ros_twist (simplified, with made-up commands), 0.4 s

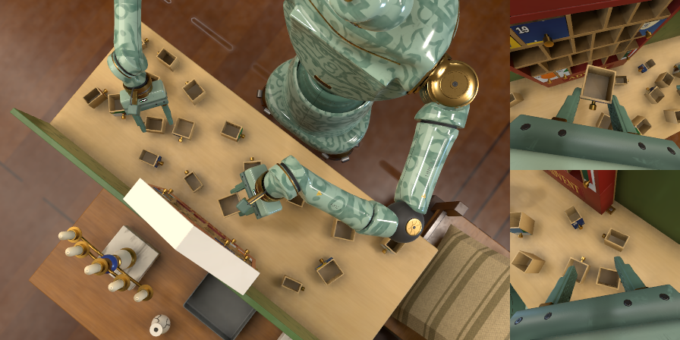R 541 -284 113, 32 45 -83, 81 -58 0, 65. L 568 32 225, 49 -28 -83, -51 -86 -1, 47. Base. Camera 569 84 1335, -8 -6 -100, -62 79 0

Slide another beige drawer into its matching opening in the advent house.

right_twist: {linear: {x: -0.106, y: -0.204, z: -0.026}, angular: {x: 0.03, y: 0.00, z: 1.43}}
right_gripper: {position: 0.065}
left_twist: {linear: {x: 0.026, y: -0.051, z: 0.083}, angular: {x: -0.01, y: 0.01, z: 0.98}}
left_gripper: {position: 0.037}
cmd_vel: {linear: {x: 0.000, y: 0.000}, angular: {z: 0.000}}
